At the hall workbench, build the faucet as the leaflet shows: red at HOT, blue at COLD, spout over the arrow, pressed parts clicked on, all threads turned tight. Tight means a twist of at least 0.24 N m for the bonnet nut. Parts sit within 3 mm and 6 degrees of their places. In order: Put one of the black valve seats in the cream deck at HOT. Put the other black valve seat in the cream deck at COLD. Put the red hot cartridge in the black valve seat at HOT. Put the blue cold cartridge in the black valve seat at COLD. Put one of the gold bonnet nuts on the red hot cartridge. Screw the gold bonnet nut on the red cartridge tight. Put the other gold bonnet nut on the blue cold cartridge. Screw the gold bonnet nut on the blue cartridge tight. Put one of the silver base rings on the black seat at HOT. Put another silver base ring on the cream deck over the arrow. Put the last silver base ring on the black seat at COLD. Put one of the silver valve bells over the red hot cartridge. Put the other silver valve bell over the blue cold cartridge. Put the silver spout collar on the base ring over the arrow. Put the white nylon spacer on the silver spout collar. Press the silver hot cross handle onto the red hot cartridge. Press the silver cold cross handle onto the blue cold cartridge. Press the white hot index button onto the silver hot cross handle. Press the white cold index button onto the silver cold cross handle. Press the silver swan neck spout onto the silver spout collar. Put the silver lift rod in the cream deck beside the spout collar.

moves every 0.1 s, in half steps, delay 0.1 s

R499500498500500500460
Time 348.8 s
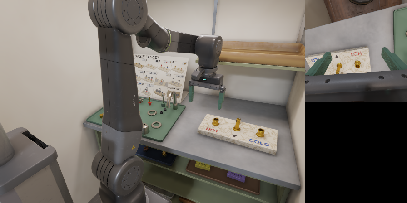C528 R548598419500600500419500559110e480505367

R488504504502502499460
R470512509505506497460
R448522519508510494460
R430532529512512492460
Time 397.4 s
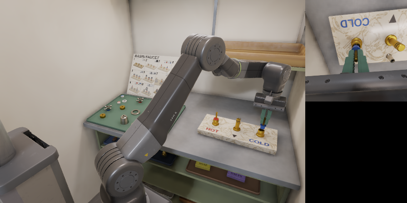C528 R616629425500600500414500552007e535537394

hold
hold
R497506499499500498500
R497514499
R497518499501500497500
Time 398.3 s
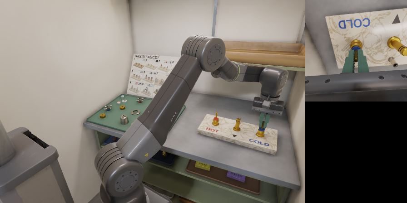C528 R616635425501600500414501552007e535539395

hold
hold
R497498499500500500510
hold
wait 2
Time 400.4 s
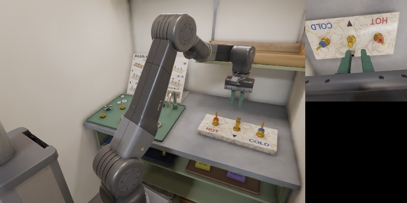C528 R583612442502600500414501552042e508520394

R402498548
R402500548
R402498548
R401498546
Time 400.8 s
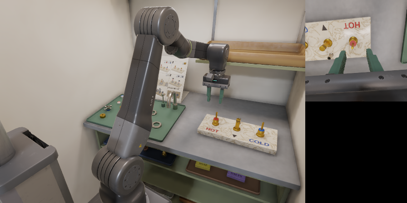C528 R562612452502600500414502552044e497516395

R401498546
R402500548
R402500548499500503500
R402498548
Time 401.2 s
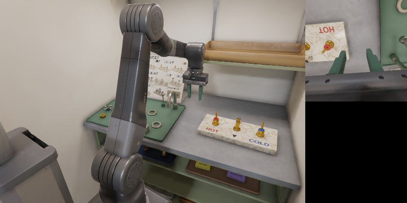C528 R541612463502600500414502552044e488515397

R402498548
R401498546
R403498545
R404498547
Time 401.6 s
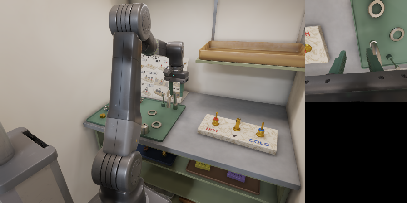C528 R519612474501600499414501552044e480515400

R404500547
R401500546
R403498545
R404500547
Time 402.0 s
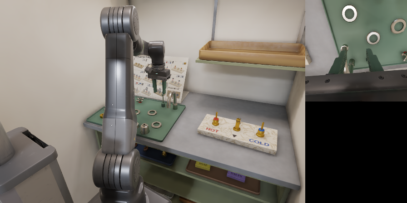C528 R498612485501600499414501552044e472517405

R404504547
R403512545
R404518544
R409530544
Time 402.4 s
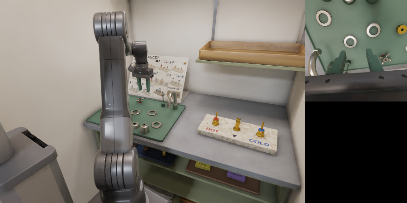C528 R477614496501600499414501552044e463521413

R413540543
R416550541
R421558537
R426566534
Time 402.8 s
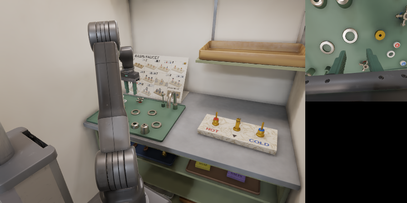C528 R458624506501600499414501552044e454530423

R434568531
R450558522
R466542514
R483520507
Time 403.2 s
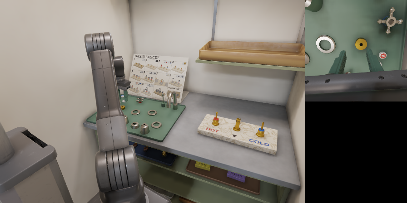C528 R445638513501600499414501552044e448539431

R496506501501500502500
R501498497
hold
hold
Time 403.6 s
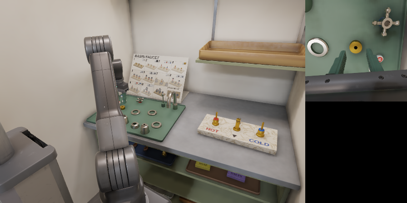C528 R444640514500600500414500552044e447539431

hold
R502498496
hold
R502498496
hold
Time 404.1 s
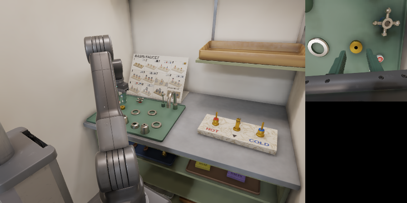C528 R444640513500600500414500552044e448539431

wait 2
R501512497
R501526497
R501536497
R501536497
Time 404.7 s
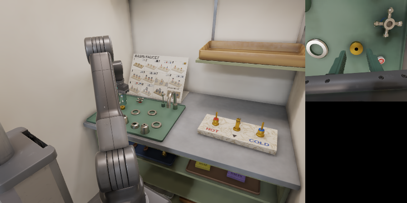C528 R444644513500600499414500552044e447541432

R501532497
R501526497
R501514497
hold
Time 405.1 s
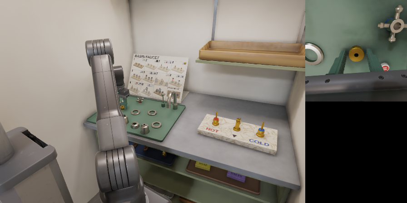C528 R444651513500600499414500552044e447544434

hold
R501496497500500500482
hold
hold
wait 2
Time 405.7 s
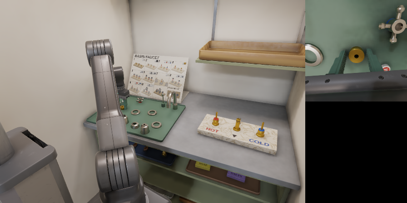C528 R444651513500600499414500552036e447544434

hold
hold
R499498498503500501492
hold
R501498497500500500500
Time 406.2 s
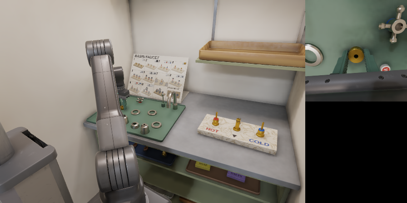C528 R444651513500600500414500552033e447543434

hold
hold
R503476498
R508452494
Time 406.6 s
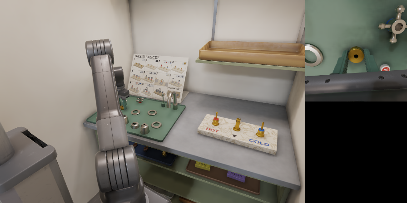C528 R444651513500600500414500552033e447543434

R526430485
R548422474
R565420467
R573426464
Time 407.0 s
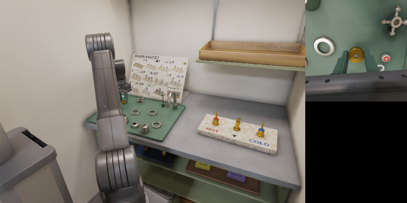C528 R451636510500600500414500552033e453533426

R576430462
R578432461
R579436460
R583442458
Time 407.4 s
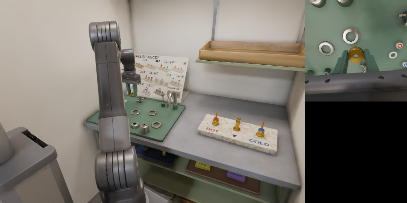C528 R468621502500600500414500552033e462524416

R586450455
R590456455
R592464454
R595472454
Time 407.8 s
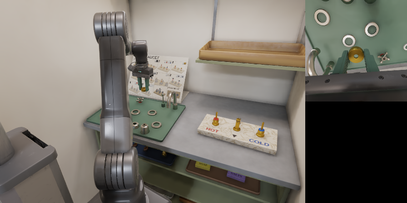C528 R487611492500600500414500552033e470518407

R596480453
R597488450
R597494450
R597498450
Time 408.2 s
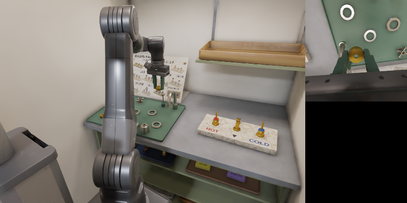C528 R508607482500600500414500552033e477515401

R596502453
R596506453
R595512451
R595516451
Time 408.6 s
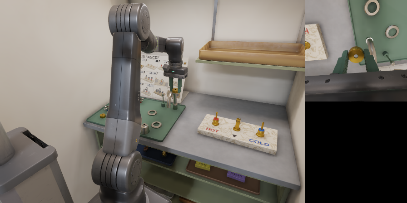C528 R529609472500600500414500552033e486515398

R594522453
R595526454
R592530454
R590532455
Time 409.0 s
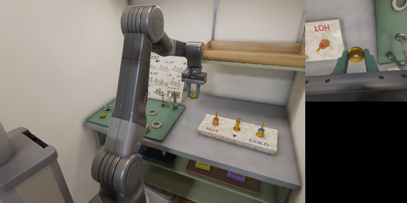C528 R550614462500600500414500552033e496517399

R589534456
R585536458
R565534467
R538528478
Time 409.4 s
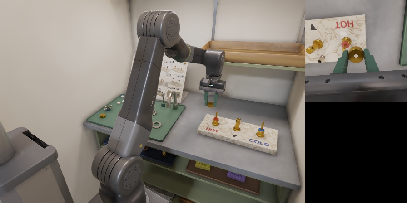C528 R569622452500600500414500552033e506522400

R516514489
hold
hold
hold
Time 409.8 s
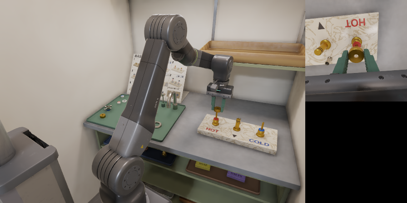C528 R572625451500600500414500552033e508523400

hold
R497500499
R497500502
hold
R497498499
hold
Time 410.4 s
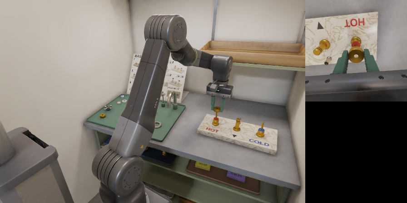C528 R572625451500600500414500552033e508523400

hold
R499508498
R499516498
R499520498
R499522498
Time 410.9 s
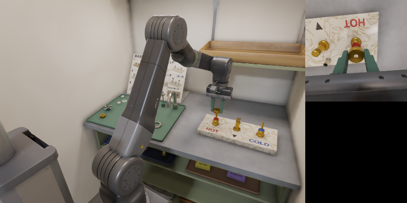C528 R572628451500600500414500552033e509524401

R499526498
R499528498502500499500
R499530498
R499530498
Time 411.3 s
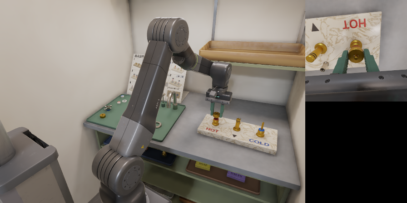C528 R572635451500600500414500552033e510526403

R500520500
R498506501
hold
R496498498
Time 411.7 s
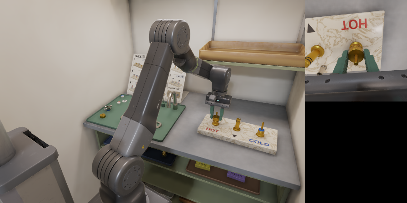C528 R572638451500600500414500552033e511527404

hold
R498500497
R501500497
hold
R500500500
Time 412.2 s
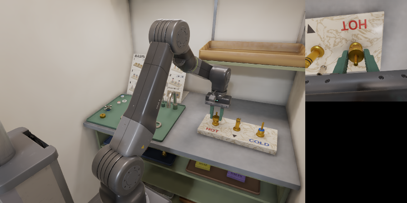C528 R572638451500600500414500552033e511527404

R499500503
R498502501
hold
R498500497
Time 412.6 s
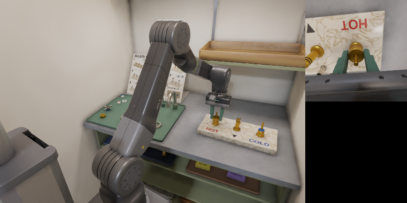C528 R572638451500600500414500552033e511527404

hold
hold
R497498499500548500500
R497498499500598500500
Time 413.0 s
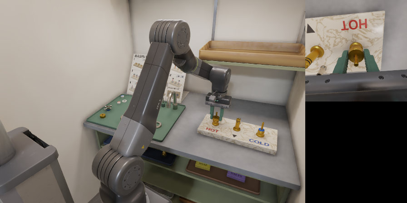C528 R572638451501600500423500563033e511527404

R497498499500616500500
R497498499500616500500
R497498499500616500500
R497498499500616500500
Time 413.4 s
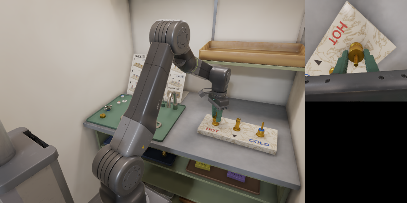C528 R572638451500600500499500600033e511527405

R497498499500616500500
R497498499500616500500
R497498499500618500500
R499498498500618500500
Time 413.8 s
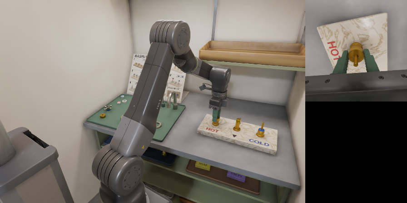C528 R572638451500600499576500565033e511527405

R499498498500616500500
R499498498500616500500
R499498498500618500500
R499498498500610500510
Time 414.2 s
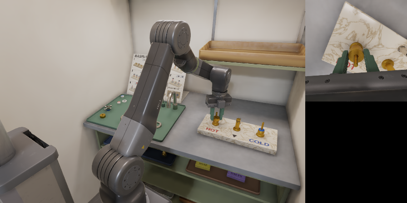C528 R572639451499600500598501483033e512527405

R497498499500568500509
R497498499500524500500
hold
hold
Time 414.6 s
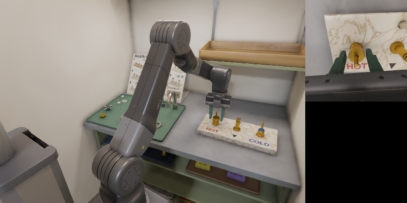C528 R572638451499600500589501454042e512527405

hold
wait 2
R499500498500452500500
R499500498500404500500
R499498498502386499500
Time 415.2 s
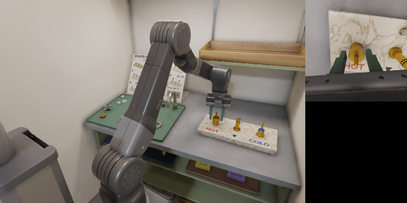C528 R572639451499600499599501487042e512528405

R499498498502384499500
R499498498500384500500
R499498498500384500500
R499498498500384500500
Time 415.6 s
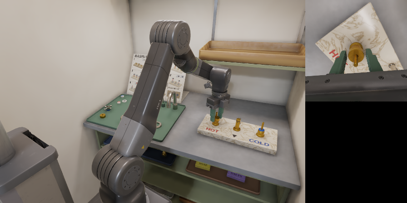C528 R572639451500600500573500568042e512527405

R499498498500384500500
R497498499500384500500
R497500499500384500500
R499500498500384500500
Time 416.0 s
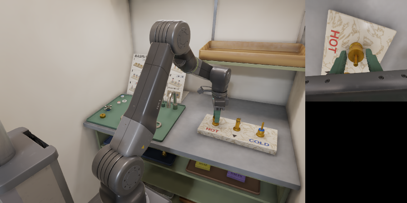C528 R572639451500600500495500600042e511527405

R499498498500384500500
R499498498500384500500
R499498498500384500500
R499498498500384500500
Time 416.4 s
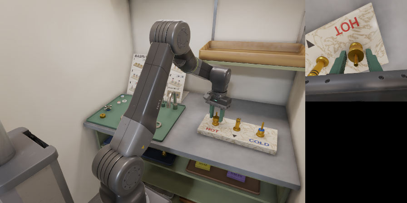C528 R572639451500600500420500560042e512527405

R499498498500384500500
R497498499500384500500
R497500499500384500500
R499500498500384500500
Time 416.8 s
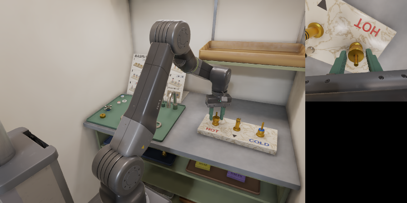C528 R572639451500600500403500477042e512527405

R499498498500384500500
R499498498500384500500
R499498498502384499500
R499498498502384499500
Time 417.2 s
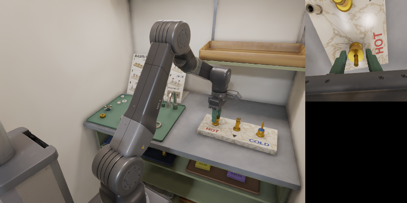C528 R572639451500600500455500411042e512527405

R499498498500384500500
R497498499500384500500
R497498499500392500481
R499498498500434500500
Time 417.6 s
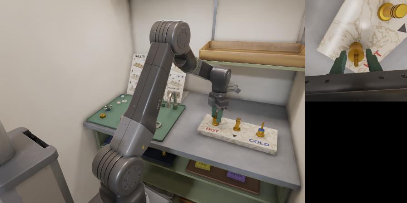C528 R572638451500600500538500407042e511527405

R499500498500476500500
hold
hold
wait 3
R499500498500550500500
